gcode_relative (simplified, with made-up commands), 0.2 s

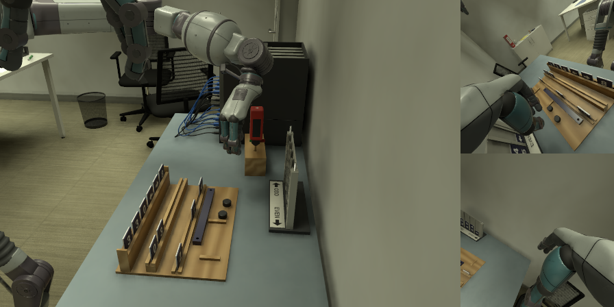R 605 -339 1340, 0 0 -100, 100 0 0, 119, tips 21 -14 152, 30 130 154, 6 130 155. L 744 190 971, 2 -3 -100, 29 96 -2, 15, tips 21 -40 154, 30 -75 154, 6 -76 154. Base. Camera 808 -720 1433, -7 88 -47, 100 8 0

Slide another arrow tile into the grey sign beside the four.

T2 G91 G1 X-12.1 Y2.9 Z-8.1 A0.2 B-0.1 C-8.2 S15.0
